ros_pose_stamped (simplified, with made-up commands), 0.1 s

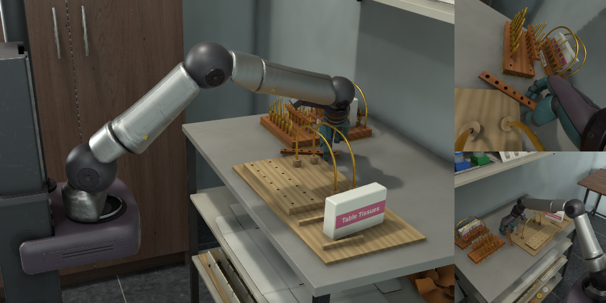R 686 63 17, 0 0 -100, 47 88 0, 31, tips 15 24 124, 23 70 125, 6 69 125, -10 40 66, -21 39 59. Base. Camera -50 -1225 668, 30 86 -41, 94 -33 0
pose: {position: {x: 0.6858, y: 0.0630, z: 0.0170}, orientation: {x: -0.242, y: -0.970, z: 0.000, w: 0.000}}
gripper: {position: 0.0306}
thumb: {thumb_x: 0.0149, thumb_y: 0.0240, thumb_z: 0.1244}
index: {index_x: 0.0234, index_y: 0.0699, index_z: 0.1253}
middle: {middle_x: 0.0064, middle_y: 0.0694, middle_z: 0.1253}
ring: {ring_x: -0.0096, ring_y: 0.0404, ring_z: 0.0655}
little: {little_x: -0.0215, little_y: 0.0394, little_z: 0.0593}
base: {forward: 0.0000, left: 0.0000, turn_left: 0.000}

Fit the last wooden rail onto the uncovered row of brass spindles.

pose: {position: {x: 0.6849, y: 0.0627, z: 0.0172}, orientation: {x: -0.242, y: -0.970, z: -0.001, w: 0.000}}
gripper: {position: 0.0212}
thumb: {thumb_x: 0.0149, thumb_y: 0.0292, thumb_z: 0.1244}
index: {index_x: 0.0234, index_y: 0.0650, index_z: 0.1253}
middle: {middle_x: 0.0064, middle_y: 0.0643, middle_z: 0.1253}
ring: {ring_x: -0.0096, ring_y: 0.0404, ring_z: 0.0652}
little: {little_x: -0.0209, little_y: 0.0394, little_z: 0.0588}
